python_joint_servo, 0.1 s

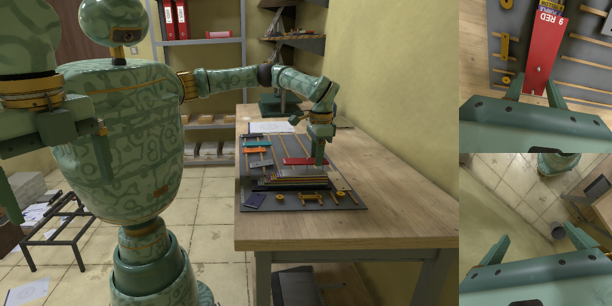R joints 135 67 -100 113 164 -136 99, 386 -334 283, 0 0 -100, 0 100 0, 110. L joints 104 49 -101 86 127 -103 101, 537 311 104, -1 0 -100, -54 84 0, 44. Torso joints 334. Base. Camera 753 -461 463, -53 75 -40, 82 56 -5
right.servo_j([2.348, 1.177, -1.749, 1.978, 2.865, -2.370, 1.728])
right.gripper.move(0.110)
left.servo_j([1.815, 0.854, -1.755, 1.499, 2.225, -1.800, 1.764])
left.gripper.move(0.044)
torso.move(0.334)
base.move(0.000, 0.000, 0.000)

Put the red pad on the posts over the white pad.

left.servo_j([1.808, 0.853, -1.754, 1.498, 2.218, -1.793, 1.761])
left.gripper.move(0.035)
